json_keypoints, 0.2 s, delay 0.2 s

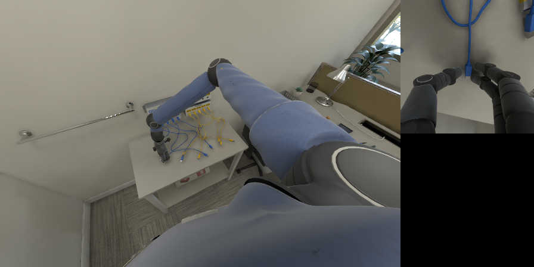R 692 -9 28, -2 10 -99, -96 -29 -1, 20, tips 0 -22 175, 15 23 178, -15 19 177. Base. Head -27 51. Camera 127 -39 921, 56 -28 -78, -45 -89 0
{"arm": {"points": [694.6, -21.0, 147.4, 711.2, -3.1, 28.2, 672.9, -14.5, 27.9], "thumb": [0.0, -21.6, 175.1], "index": [15.2, 23.1, 178.0], "middle": [-15.2, 18.6, 177.1]}, "base": [0.0, 0.0, 0.000], "head": [-0.470, 0.889]}

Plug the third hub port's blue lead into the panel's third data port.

{"arm": {"points": [696.4, -21.7, 181.9, 712.9, -3.8, 62.5, 672.4, -15.8, 62.6], "thumb": [0.0, -22.6, 176.1], "index": [15.2, 22.1, 178.0], "middle": [-15.2, 21.6, 178.1]}}
